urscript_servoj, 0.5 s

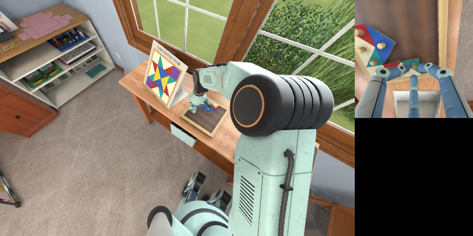R joints -42 41 83 -11 48 -91, 403 388 61, 0 -1 -100, -76 65 -1, 20, tips 0 -18 146, 16 9 146, -16 9 146. Torso joints 150. Base. Camera 32 247 689, 35 27 -90, 60 -80 0
servoj([-0.7365, 0.7161, 1.4538, -0.1880, 0.8408, -1.5825])
rq_move(219)
set_thumb([0.000, -0.018, 0.146])
set_index([0.016, 0.009, 0.146])
set_middle([-0.016, 0.009, 0.146])
set_torso([0.150])
set_base([0.000, 0.000, 0.0000])

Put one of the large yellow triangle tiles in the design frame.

servoj([-0.5778, 0.6225, 1.5421, -0.1567, 0.8211, -1.7326])
set_index([0.015, 0.008, 0.146])
set_middle([-0.015, 0.009, 0.146])
